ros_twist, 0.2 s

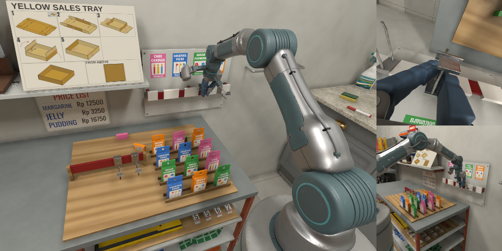R 796 -184 1010, 31 -7 -95, 16 99 -2, 3. Base. Camera -40 434 1507, 69 -44 -57, -49 -87 7

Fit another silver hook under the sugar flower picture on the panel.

twist: {linear: {x: 0.013, y: 0.000, z: -0.016}, angular: {x: 0.00, y: 0.00, z: 0.00}}
gripper: {position: 0.000}
cmd_vel: {linear: {x: 0.000, y: 0.000}, angular: {z: 0.00}}
